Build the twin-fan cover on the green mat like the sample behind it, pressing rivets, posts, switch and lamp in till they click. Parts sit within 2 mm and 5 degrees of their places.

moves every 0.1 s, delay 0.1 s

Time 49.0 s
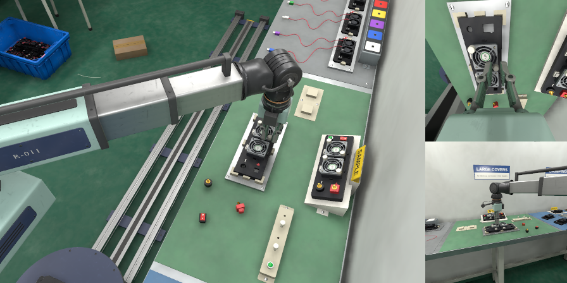C553 R541685394502600501592498462016e516628386

R501484480
R502487462
R502493443500500501500
R503497430
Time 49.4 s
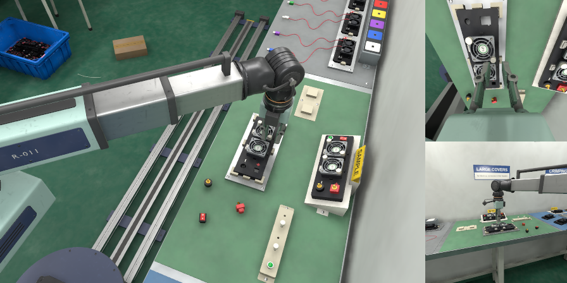C553 R541681389502600501592498462023e516624381

R503500423
R503502420499500501500
R503502420
R503502421
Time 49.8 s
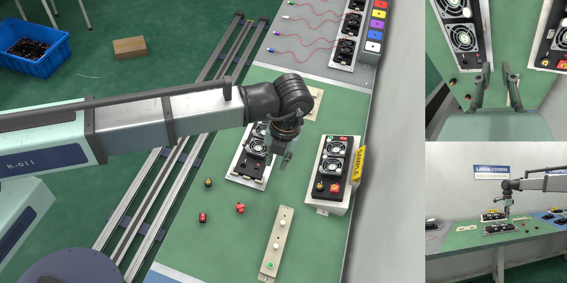C553 R541680366501600501592499462023e516624361

R503503426
R503504435499500501500
R502507450
R502509466
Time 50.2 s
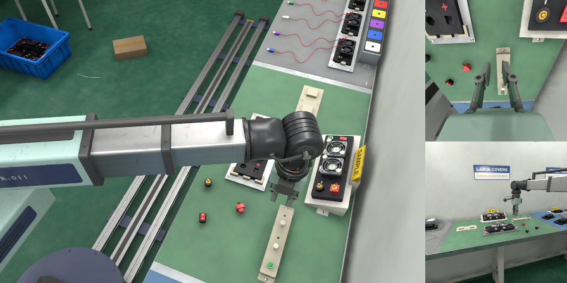C553 R542681343501600501592500462023e516625341

R501508480
hold
hold
hold
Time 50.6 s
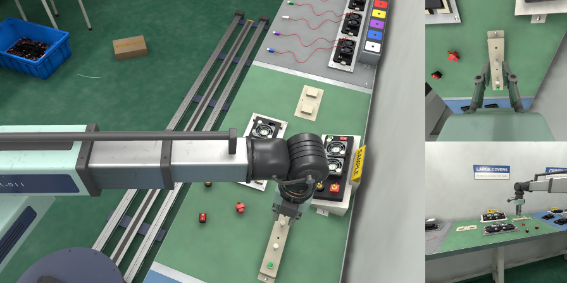C553 R542684334500600500592500462023e517627334

hold
R500505500
R500510500
R500513500
